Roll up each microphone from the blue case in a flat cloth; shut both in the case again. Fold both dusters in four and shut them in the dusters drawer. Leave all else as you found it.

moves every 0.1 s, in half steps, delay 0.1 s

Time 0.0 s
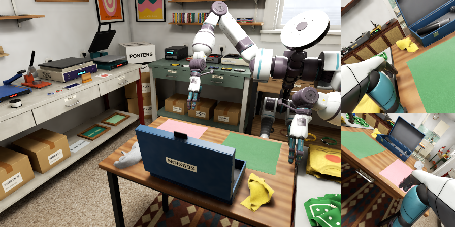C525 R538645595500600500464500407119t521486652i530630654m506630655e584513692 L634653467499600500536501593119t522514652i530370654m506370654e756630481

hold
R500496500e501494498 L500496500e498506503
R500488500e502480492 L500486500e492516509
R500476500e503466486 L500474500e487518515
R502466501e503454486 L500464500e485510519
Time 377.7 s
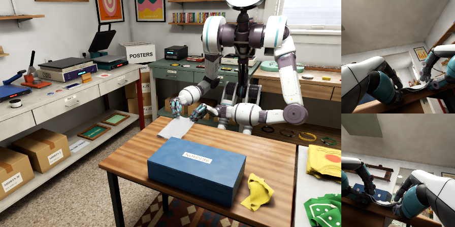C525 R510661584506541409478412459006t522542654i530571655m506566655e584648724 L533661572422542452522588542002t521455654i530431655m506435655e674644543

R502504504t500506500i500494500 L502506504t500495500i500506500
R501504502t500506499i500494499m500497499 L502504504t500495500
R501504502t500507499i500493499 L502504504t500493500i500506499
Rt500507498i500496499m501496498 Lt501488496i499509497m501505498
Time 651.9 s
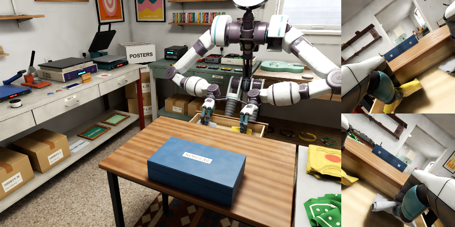C525 R555674581479589460459455421000t521541652i529560654m505558653e504630714 L606673555479589460541545579000t521454654i526434655m506439655e729600553

R504516507512500494500 L504516507512500494500e495492494
R503518505512500494500 L504518507512500494500
R502518504512500494500 L503518505514500493500
R503520505512500494500 L503520505514500493500
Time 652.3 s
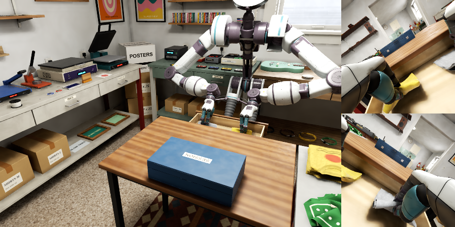C525 R556677583483593467457463417000t521541652i529560654m505558653e503630713 L606677557483593467542537583000t521454654i526434655m506439655e728599552

R502518504512500494500 L501516502512500494500
R502516504511500494500 L502516504511500494500
R501510502507500496500 L499510503507500496500
R501506502505500497500 L501506502
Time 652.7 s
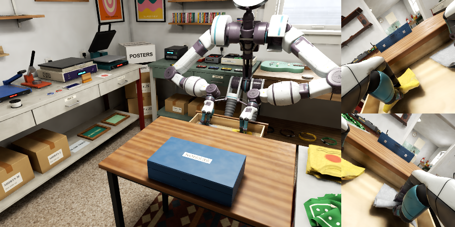C525 R556681584487596475456472415000t521541652i529560654m505558653e503630712 L607681558487596476544528586000t521454654i526434655m506439655e728599552

L501504502502500499500
hold
hold
hold
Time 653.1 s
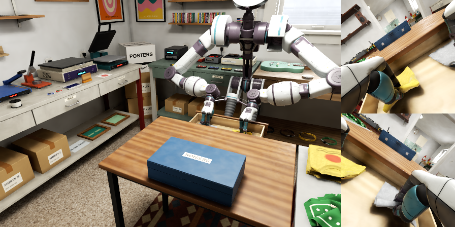C525 R557682584488597477456474414000t521541652i529560654m505558653e503630711 L607682558488597477544526586000t521454654i526434655m506439655e728599552

R501500502502500499500t502517494i499488495m501498498 L501500502502500499500t503476491i503517493m500506496
R503502505t501507498i500503500m500509501 L502500504504500498500t502491496i503503498m499494499
R504502507505500497500t500494500i501518502m500518501 L504500507505500497500t501509499i503485501m500482501
R507502510509500495500t500489501i501524500m500521501 L505500509507500496500t500516499i501482500m500477501e496490493
R506498508508500494500t500487502i500522501m500517501 L506500511509500495500t500518500i501481499m500483500
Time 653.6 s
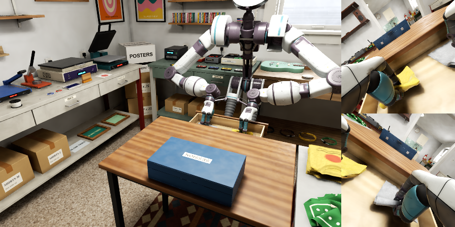C525 R557682585489597480455477413011t521540652i530570655m505571654e503630712 L608682559489597480544523587010t522456653i529426656m506427655e728599552

R506500511508500494500t500493501i500511499m500510500 L506500511509500495500t499509500i501492498
R504502512509500495500t500498500i500502499 L506500511509500495500i500498500
R506502512510500497500e494494492 L506502511508500494500i500501500
R506502511509500495500 L506502511510500493500
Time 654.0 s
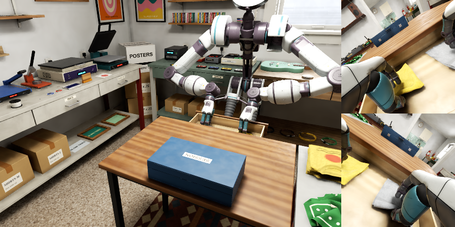C525 R558683588493599486455484412034t521531653i530585654m505585654e502629711 L609682562492599486545516588035t521470653i530414655m506415654e728597551

R505500509509500495500 L506500511511500494500
R505500509511500494500 L505500509509500495500
R505498509509500495500 L504500507509500495500
R504498507507500496500 L504498507507500496500
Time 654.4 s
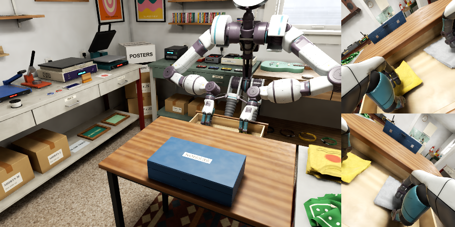C525 R560683590496600492454491412034t521531653i530585654m505585654e501628709 L610682564496600492546509589034t521470653i530415654m506415654e728596550

R503496505505500497500 L503496505505500497500
R501492502 L502492504
R500484500 L500484500
R499474498496500502500 L498474496495500503500
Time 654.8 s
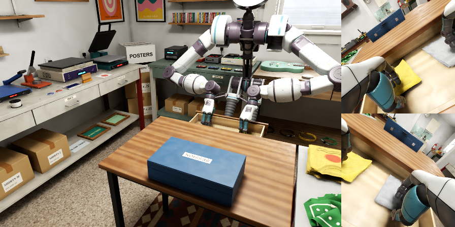C525 R560682591498600495454494411034t521531653i530585654m505585654e501628709 L611681565498600495546505589034t521470653i530415654m506415654e728595550

R497464495489500506500 L497464495489500506500e506488495
R496454493482500509500 L496454493482500509500e507490496
R495446491475500513500 L495444491477500512500e509494500
R494444489472500515500 L494444489472500515500e509502504
